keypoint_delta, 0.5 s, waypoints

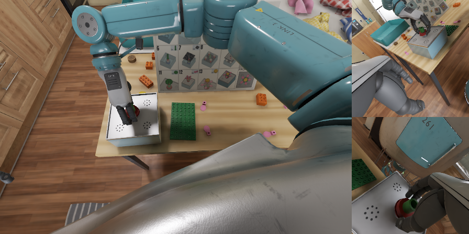R -139 375 215, 0 100 -1, 21 -1 -98, 46, tips 15 16 125, 24 77 125, 6 77 125. L -378 328 -13, 18 98 -7, -28 -2 -96, 28, tips 15 -17 124, 15 -77 126, 7 -43 74. Base. Camera 489, 0 89 46, 100 0 0

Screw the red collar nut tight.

R501500500499498493500500514t500506500i500495500m500495500 L500500500498500496501500505t499500500m500500500 B500500500
